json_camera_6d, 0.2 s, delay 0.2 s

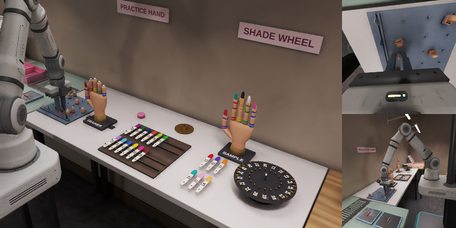R -513 -31 1513, -4 87 49, 57 -38 73, 17. Base. Camera 1558, 4 -87 -49
{"arm": {"position": [-0.513, -0.031, 1.513], "rotation": [-0.821, -0.305, 0.483, 0.570, -0.384, 0.726], "gripper": 0.017}, "base": [0.000, 0.000, 0.000]}

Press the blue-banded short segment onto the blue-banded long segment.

{"arm": {"position": [-0.513, -0.032, 1.512], "rotation": [-0.821, -0.305, 0.483, 0.570, -0.385, 0.726], "gripper": 0.000}, "base": [0.000, 0.000, 0.000]}
